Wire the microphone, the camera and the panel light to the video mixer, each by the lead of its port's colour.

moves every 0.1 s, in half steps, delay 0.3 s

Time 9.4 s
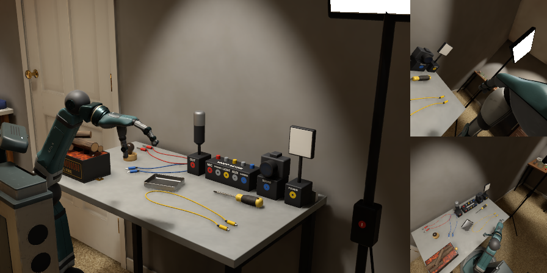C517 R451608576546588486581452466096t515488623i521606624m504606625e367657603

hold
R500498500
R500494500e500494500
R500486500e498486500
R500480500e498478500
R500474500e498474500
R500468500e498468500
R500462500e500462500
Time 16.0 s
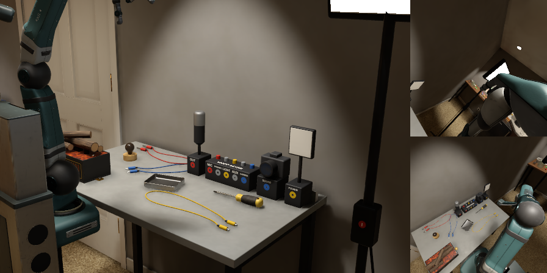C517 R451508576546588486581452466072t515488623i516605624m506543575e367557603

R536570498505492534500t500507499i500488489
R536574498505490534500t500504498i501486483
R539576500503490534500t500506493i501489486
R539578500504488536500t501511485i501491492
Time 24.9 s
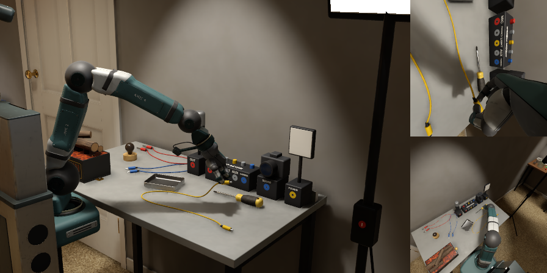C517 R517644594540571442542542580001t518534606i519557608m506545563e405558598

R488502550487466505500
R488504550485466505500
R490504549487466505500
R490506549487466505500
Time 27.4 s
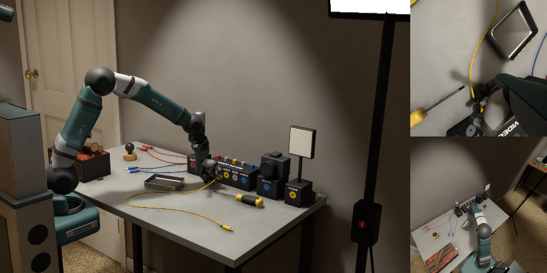C517 R513660643579560487449576540001t518534606i519557608m506545563e416564611

R509500514
R508498510
R506498509
R506500509
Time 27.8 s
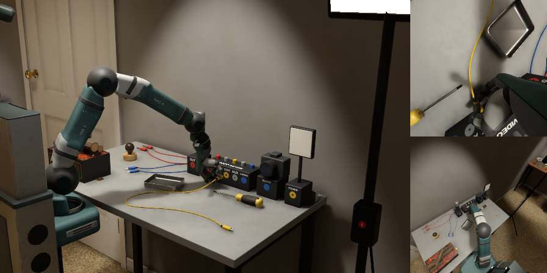C517 R514660645577562485448575542001t518534606i519557608m506545563e418564612

R506500507
R505500505
hold
hold
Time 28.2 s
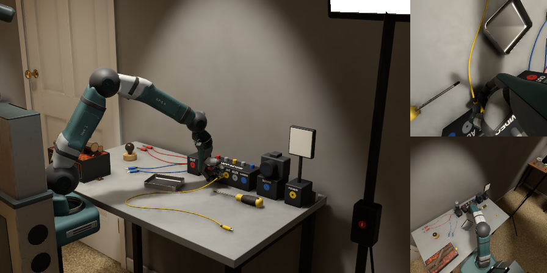C517 R516660647577562485448574542001t518534606i519557608m506545563e419565613

hold
R502500502501498496500t500506497i501493496
R502500502500492492500t500507497
R502498502501488485500i501492496
R504498501502486481500
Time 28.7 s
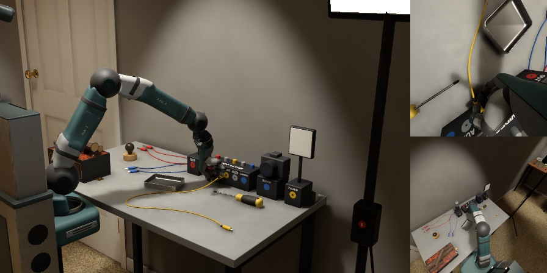C517 R516660647577562485448574542001t518534606i519557608m506545563e420566613

R502500502501490487500t500509496i501491495
Rt500511495i502489494
Rt501512494i503488492
Rt501514493i503486491
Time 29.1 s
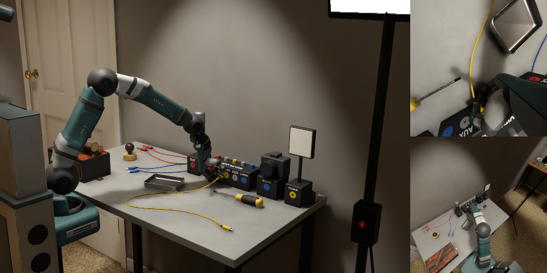C517 R517660647584554492453579539001t518534606i519557608m506545563e417564612

R502498502500498498500t501518490i504483488
R505498503500492490500t503526482i506476480m500500501
R505500505498486482500t503527481i506475479
R508498509498486482500
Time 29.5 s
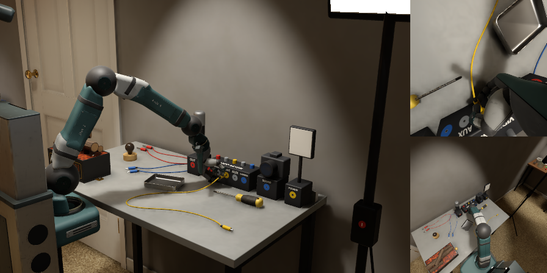C517 R517660648585553494453580538001t518534606i518557608m506545563e417564612

R510498510499488486500m500500499
R513496514t502527480i506474479
R513496514
R514494516
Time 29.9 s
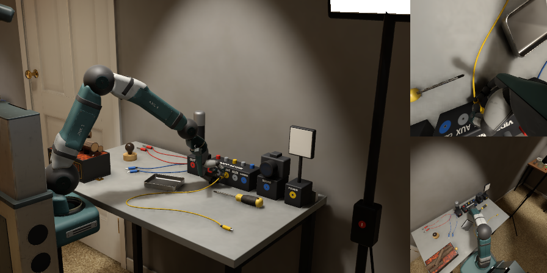C517 R517660648590544500458584534001t519535607i519557608m506545563e415563611

R513496514
R512494510
hold
hold
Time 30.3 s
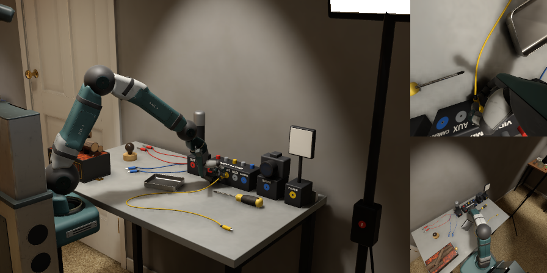C517 R518660650591542503460585533000t522536607i519557608m506545562e416564612

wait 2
R505496503
R502498500500500500500t499521486i504479486
R500498498t499508496i501492496
Rt500499500i500501500
